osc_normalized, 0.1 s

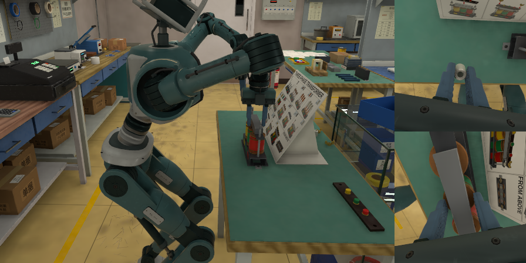R 355 -55 116, 0 0 -100, 100 -1 0, 40. L 338 196 153, 13 -3 -99, -21 -98 0, 17. Base. Camera 158 -1161 525, -1 93 -37, 100 1 0

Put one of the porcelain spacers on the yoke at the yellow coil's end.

[0.001, -0.008, 0.069, 0.000, 0.000, 0.000, 0.21, 0.010, -0.063, 0.013, 0.001, 0.001, -0.131, 0.75, 0.000, 0.000, 0.000]
